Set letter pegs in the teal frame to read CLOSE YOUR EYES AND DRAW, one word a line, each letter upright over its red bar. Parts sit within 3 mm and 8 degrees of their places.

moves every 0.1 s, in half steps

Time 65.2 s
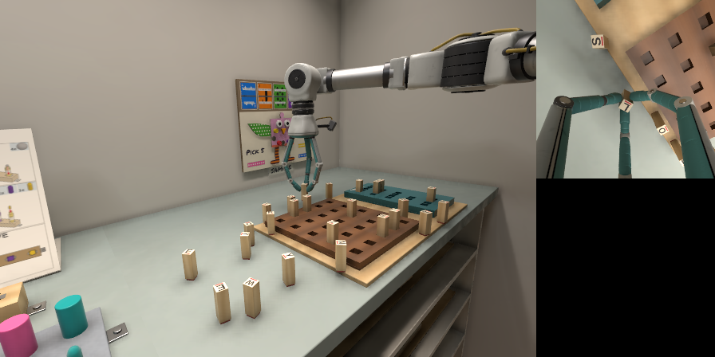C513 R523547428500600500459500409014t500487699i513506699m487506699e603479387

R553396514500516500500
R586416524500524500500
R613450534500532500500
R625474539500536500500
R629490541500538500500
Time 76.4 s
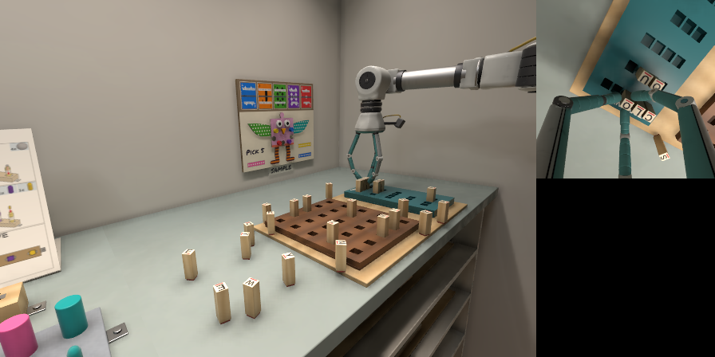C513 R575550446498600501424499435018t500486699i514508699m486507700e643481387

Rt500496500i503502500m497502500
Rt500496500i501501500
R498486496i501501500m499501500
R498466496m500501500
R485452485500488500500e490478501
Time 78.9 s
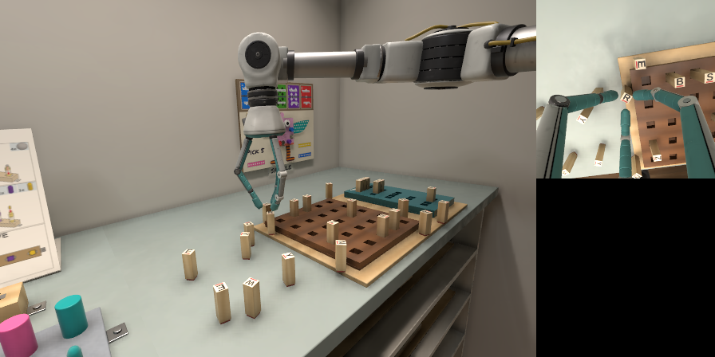C513 R497545382501600500600499500026t500480700i517510699m483509700e586477382

hold
hold
hold
R500520498
R500540496
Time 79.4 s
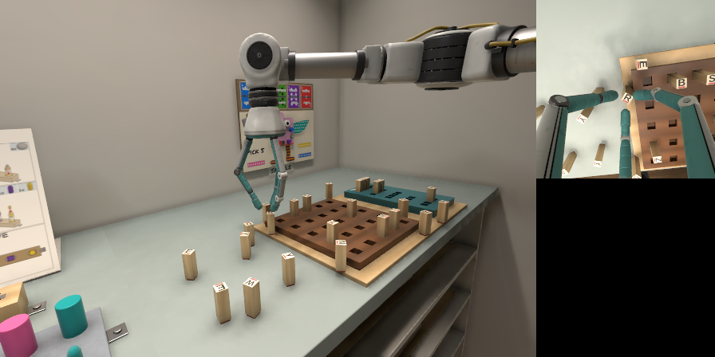C513 R497546382500600500600500501026t500480700i517510699m483509700e587477382

R502550498
R500542498t500504500i498499500m503498500
Rt500506500i496498500m505497500
Rt500506500i496498500
Ri496498500m503498500
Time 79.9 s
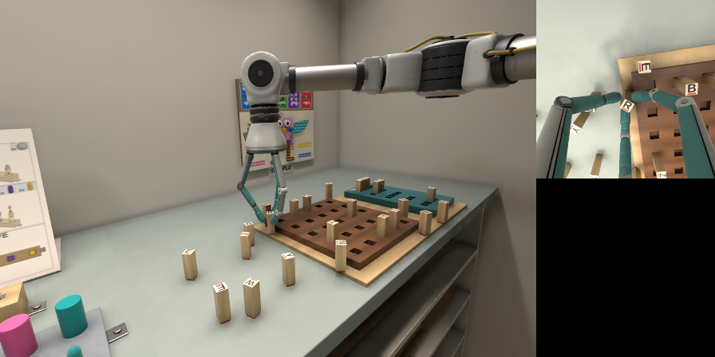C513 R497553382500600500600500501017t500486700i514508700m487507700e587481382

Rt500503498i496498498m505498498
Rt500503498i495498498m506497497
R500494496t500500501i497499500m502500499
R502476496t500502500i496498499m505499499
R508452497500498500500t500503499i494497498m506498498
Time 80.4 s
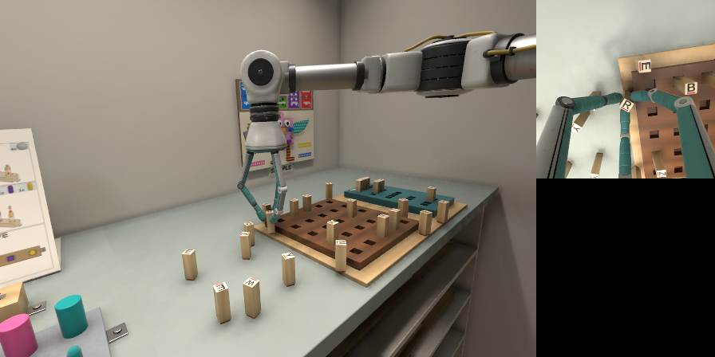C513 R497552382500600500600500501015t500488700i513507700m487506699e587481382

R531420506500494500500
R563398513500488498500m506497498
R602406523500480498500
R630430528500476498500
R649462533500472500500i495498499
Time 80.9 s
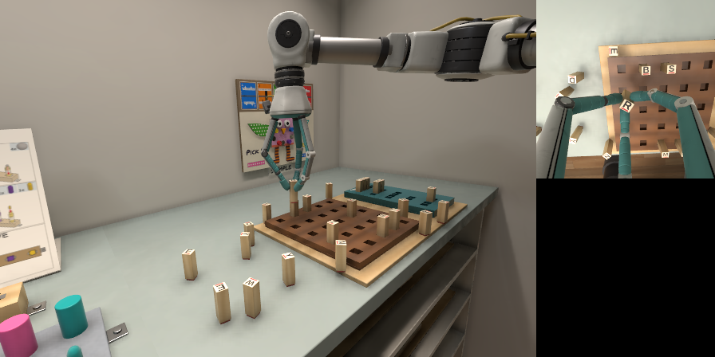C513 R511536385500600500599500510013t500489699i513507699m488506699e600473386

R655482537500472500500e654500523
R657492536500470500500e651502513
R657498534500470498500
R655498535500470498500
R655498533500470498500
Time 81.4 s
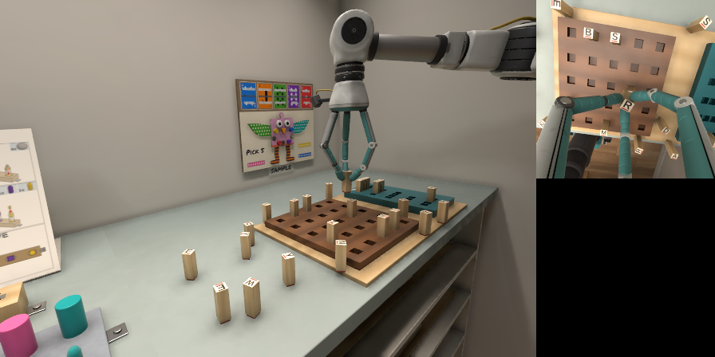C513 R546534394499600500595501532014t500489699i513507700m488506699e631474388

R655498535500470498500
R655498535500470498500
R655498535500472498500t500502500i494498498m506498498
R655500535500472498500
R653506535500472498500
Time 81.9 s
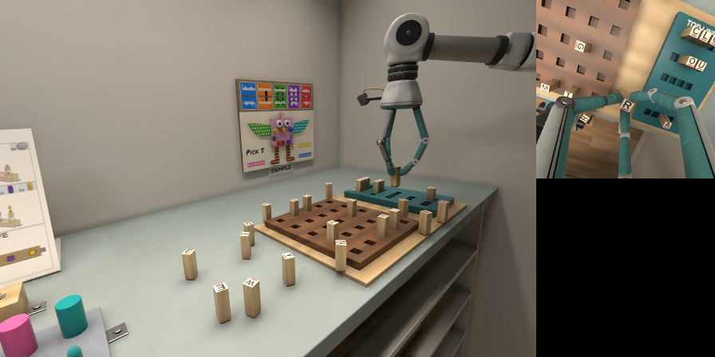C513 R577535401499600500586500551014t500488699i513507699m488506699e660477381

R647512533500472498500
R624514527500476498500
R594512519500482498500
R553506510
R524502504500494498500
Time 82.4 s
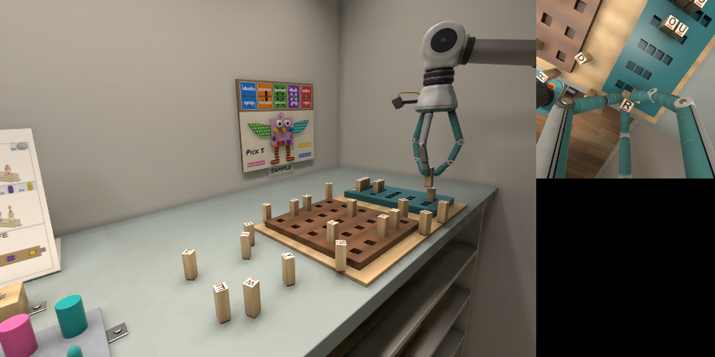C513 R598537406500600500578500562014t500488699i513507699m488506699e678480371

R506498500
hold
hold
hold
R500512496502500502500
R502528496504498504500
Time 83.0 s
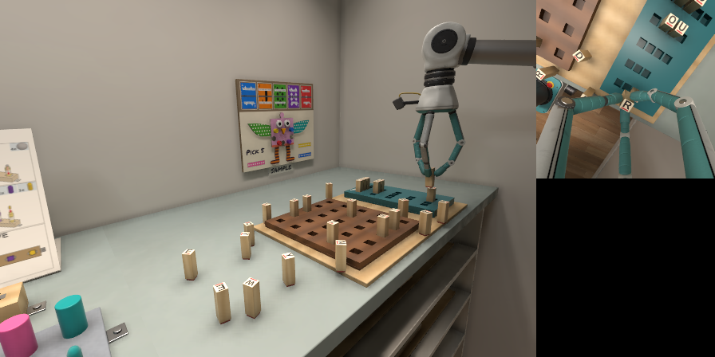C513 R599538406500600500578500563014t500488699i513507699m488506699e679481371

R504542496504498504500
R504544498504498504500e519506487
R502540498
R500532498
R498524498
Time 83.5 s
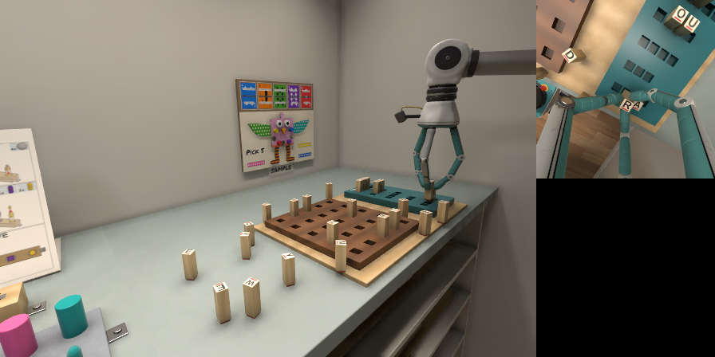C513 R599547406498600502577500564014t500488699i513507699m488506699e681482369

R500520496
R500522496
R500524496
R500518498
hold
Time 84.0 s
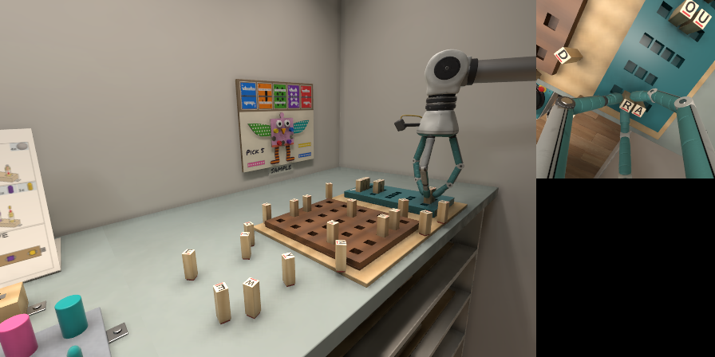C513 R599552406498600502577500564014t500488699i513507699m488506699e682483369

hold
Rt500501500i493499498m507499498
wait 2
R500498496i497499499m504499499
R500500496t500500499i500499500m500499500
Rt500499500i501500500m499500500
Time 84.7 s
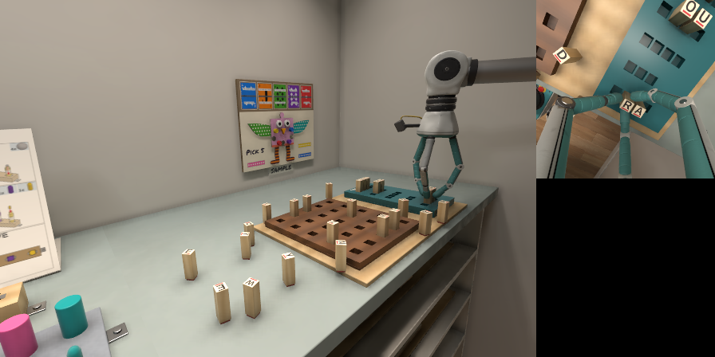C513 R599552406498600502577500564014t500488699i514507699m488506699e682483369

Rt500498500i501501500m498501500
Rt500497500i502502500m498502500
Rt500497500i502502500m498502500
Rt500495500i503502500m498502500
Ri501501500m498502500
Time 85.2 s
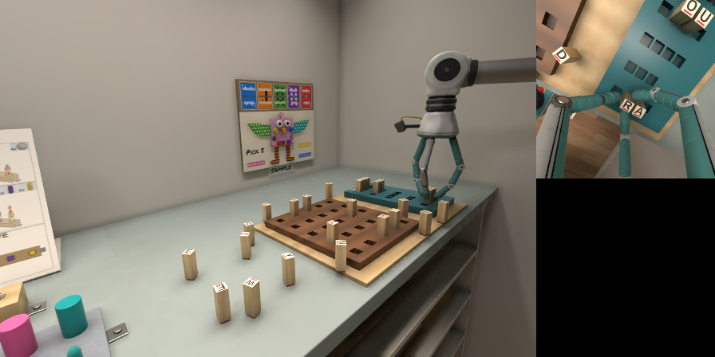C513 R599552406498600502577500564022t500484699i517509700m485508699e682483369

R498486498
R498466498t500499500
R498446496
R497438492
R494448474500502500500
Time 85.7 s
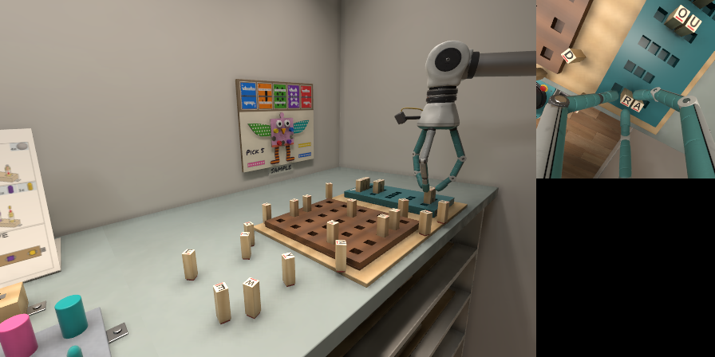C513 R599546406498600502577500564025t500481699i517509700m483509699e681482369

R488468451498506498500
R482490423498512498500
R479506403496514496500
R479514403496514496500
R482514419496512498500
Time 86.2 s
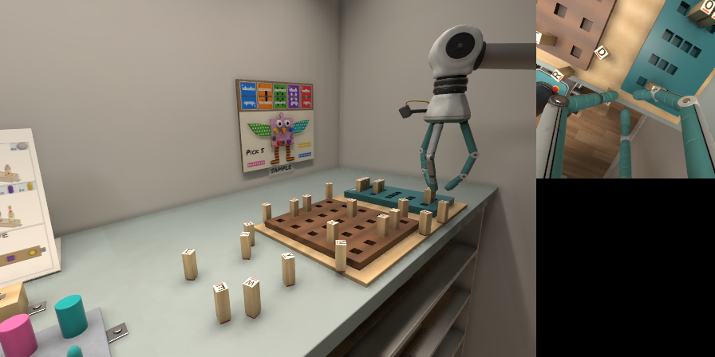C513 R596543395499600501581500559025t500481699i517509700m483509699e681482369

R488510445498508498500
R494504468
hold
hold
hold
hold
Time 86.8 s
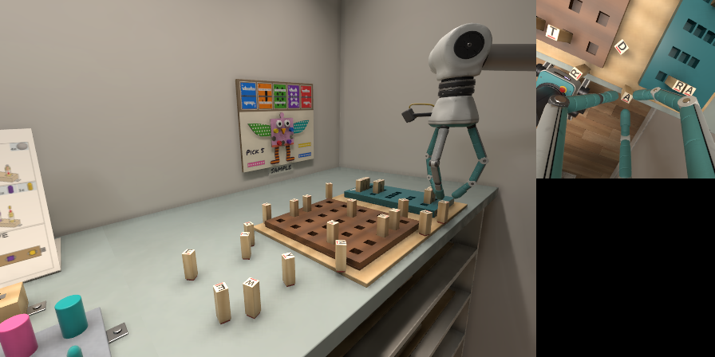C513 R595545386500600500583500556025t500481699i517509700m483509699e681482369

R500520498
R500540496
R500548496
R498540496t500502500i497499500m502499500
R498522498t500504500i495498500m504498500
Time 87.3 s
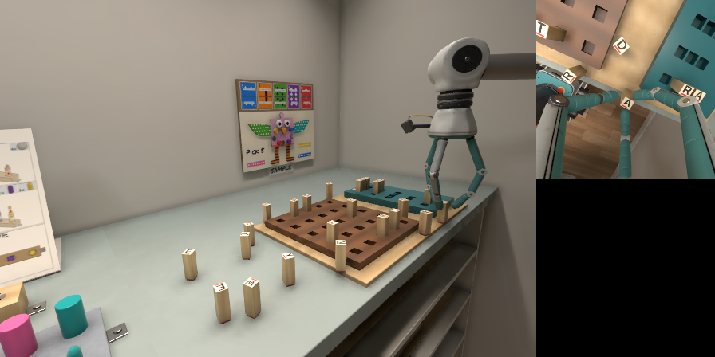C513 R595552386500600500583500556025t500481699i516509700m484509699e681484369

Rt500504500i495498500m504498500e506496496
Rt500504500i496498500m504498500
Rt500502499i496498498m504498498
Rt500502499i495497498m505498498
R500494498
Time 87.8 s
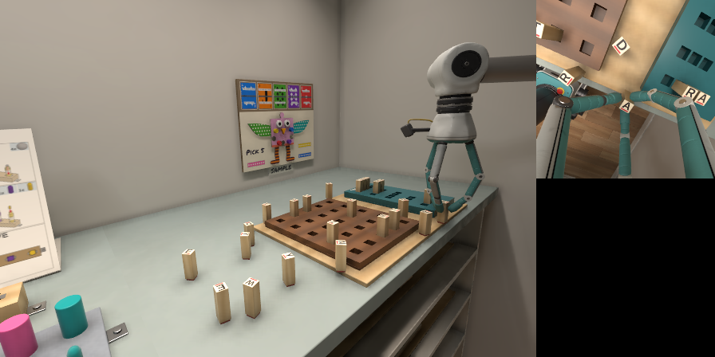C513 R594553386500600500583500556015t500487698i513506699m487506699e681483369

R500476498
R498450504
R490420529500498500500
R481400562500494500500
R470416603500490500500
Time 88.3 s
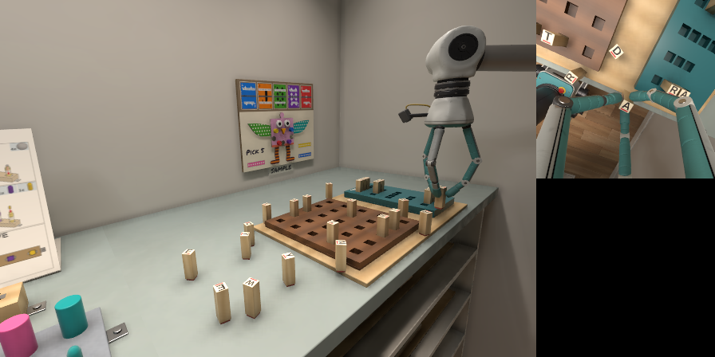C513 R593543390500600500583500556015t500487698i513506699m487506699e679481371

R465446625500488500500
R469478619500488500500e448490532
R475498594502490500500e456494525
R486502555e475496514
Re490496505
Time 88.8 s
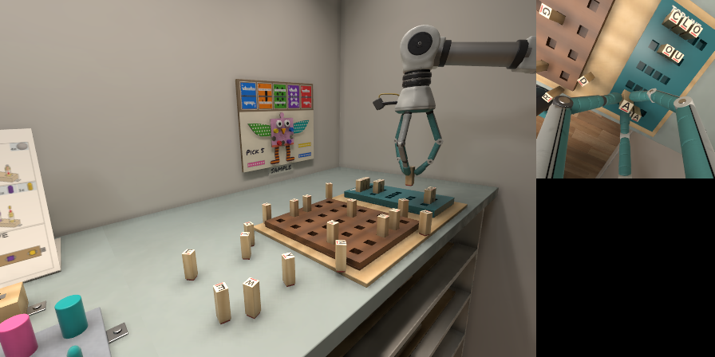C513 R588537410500600499578501562015t500487698i513506699m487506699e669479377

hold
hold
hold
hold
R498512498
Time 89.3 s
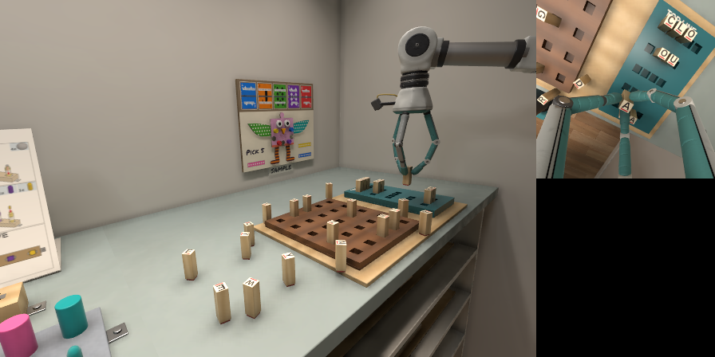C513 R588537412500600500578500563015t500487698i513506699m487506699e668478377

R498526498500502498500
R500540500
R500544500
R500540498
R500534496
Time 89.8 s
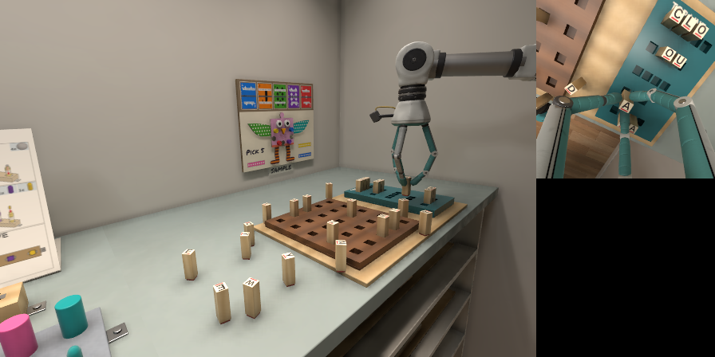C513 R588545413501600500579499562015t500487698i513506699m487506699e668480377

R500524496
R500520496
R500522496
R500524498
R498518498
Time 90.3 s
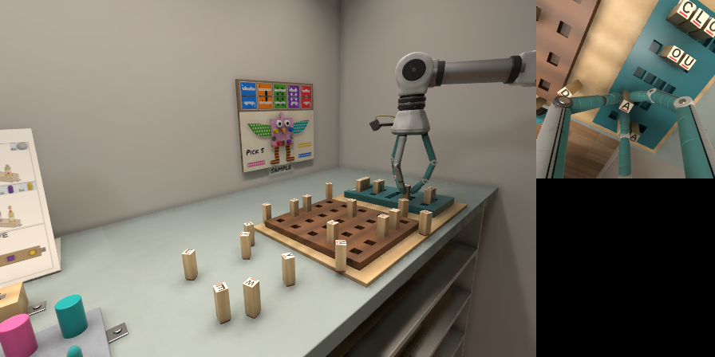C513 R588551413501600500579499562015t500487698i513506699m487506699e669482377

hold
hold
R500498496
hold
hold
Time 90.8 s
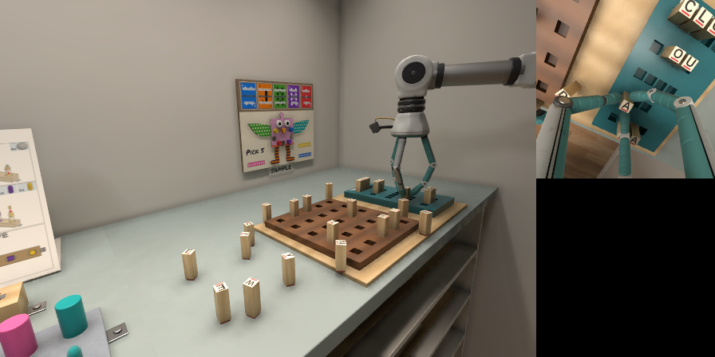C513 R588552413501600500579499562015t500487698i513506699m487506699e669483377

Rt500499500i496499499m503500499
R500498498t500497501i499501500m501501500
Rt500495501i503503500m497503500
R500500498t500495501i504504500m497503501
Ri504503500m497503500
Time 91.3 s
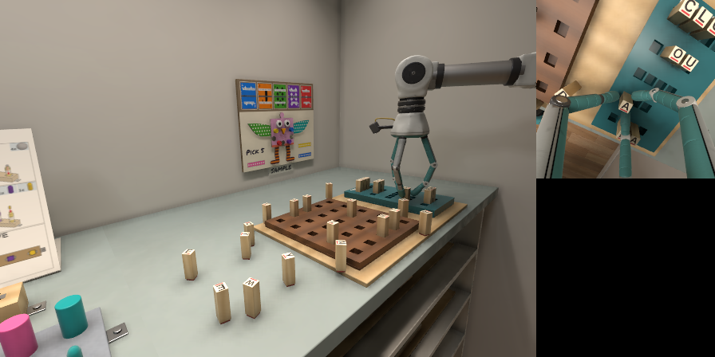C513 R588552413501600500579499562023t500482699i516509699m484509699e669483377

hold
Ri501500500
hold
R500486496
R500466496
R493448488500506500500
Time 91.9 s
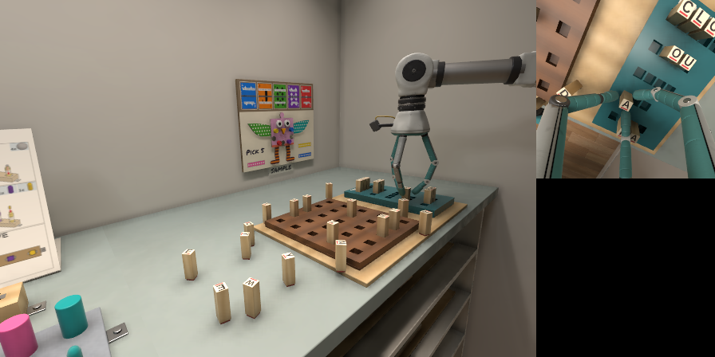C513 R588550413501600500579499562026t500481699i517509699m483510699e669482377

R484442473500516500500
R468454446500534500500
R447476412500556502500
R438498396500566502500
R443508404500562500500e479498512
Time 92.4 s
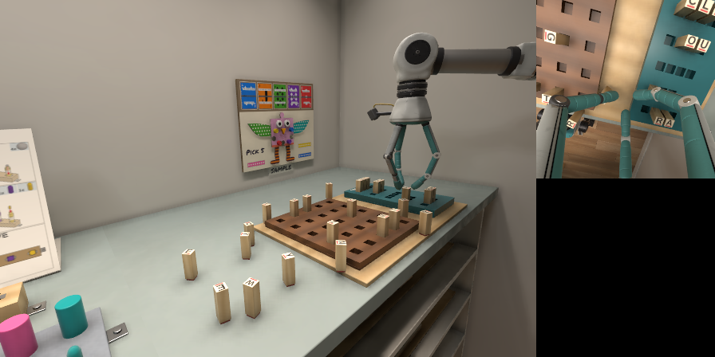C513 R579544400500600500593500536026t500481699i517509699m483510699e666481379

R461510429500546500500
R477506460
hold
R497498492
hold
hold
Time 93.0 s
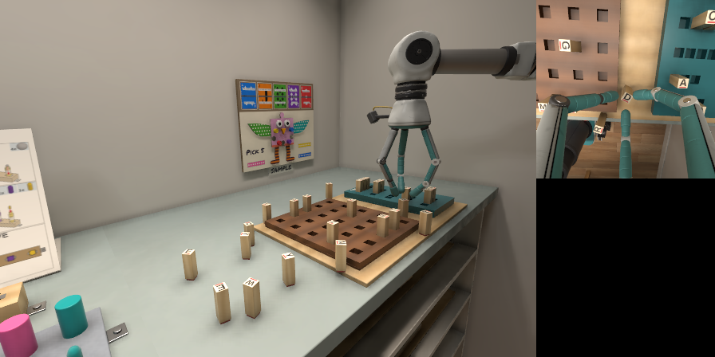C513 R576545393500600500598500521026t500481699i517509699m483510699e663480380

R500520496
R500540496
R500550496
R500540498t500503500i498499500m502499500
R500522498t500505500i496498500m503498500
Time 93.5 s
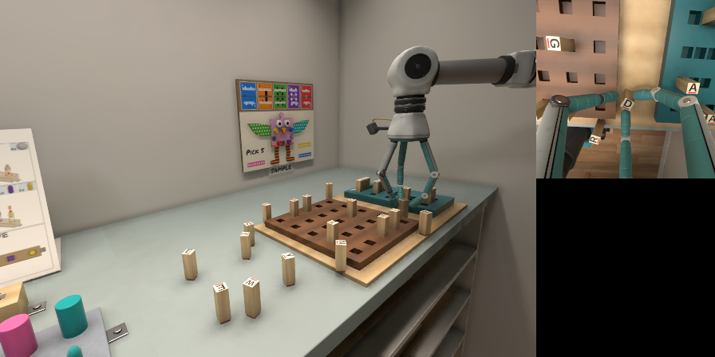C513 R576552393500600500598500521024t500483700i516509699m484510699e663482380

Rt500505500i496498500m503498500
Rt500504500i496498500m503498500
Rt500502500i497499500m503498500
Rt500502499i497498499m503499499
R500492498t500503498i495498498m504498498
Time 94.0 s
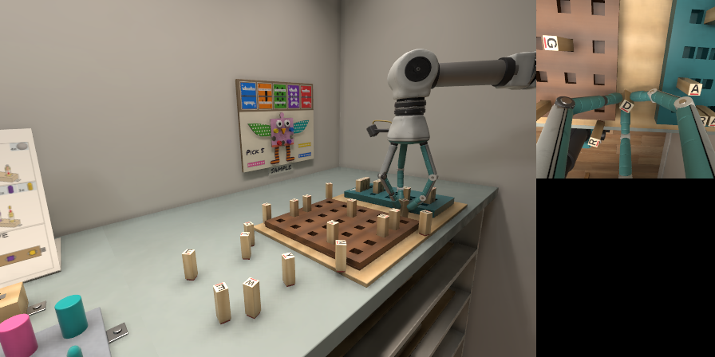C513 R576553393500600500598500521015t500488699i513507700m486507699e663483380

R500474498t500504499i494497498m505497498
R504450500500496500500
R523420510500484500500m505498499
R546402523500468500500
R575416539500448500500
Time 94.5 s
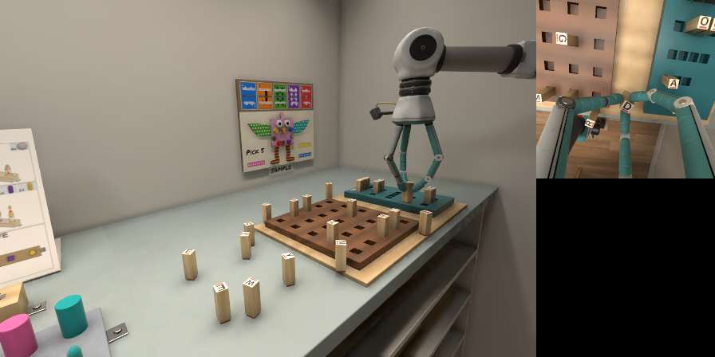C513 R579543395500600500596500528013t500489699i512506699m487507699e665480379

R594444547500434500500
R590478545500438500500
R571496535500450500500
R542504519500470498500
hold
